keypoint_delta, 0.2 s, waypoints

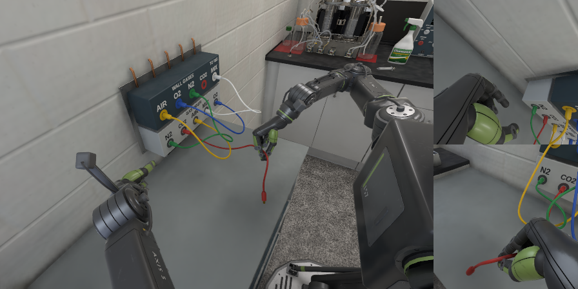R 134 521 520, -5 86 -51, -98 5 18, 0, tips 13 42 124, 17 50 125, 7 45 62, -10 43 56, -22 42 51. L -196 409 380, 28 27 92, 80 -60 -7, 17, tips 15 -24 124, 15 -69 125, 7 -43 74, -10 -40 66, -21 -39 59. Base. Camera 694, -3 66 75, 100 4 0

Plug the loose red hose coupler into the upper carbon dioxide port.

R500500500t505519492i504479490m500500501r500500500l501500500 L500500500t500500500i499500500m500500500r500500499l500500500 B500500500
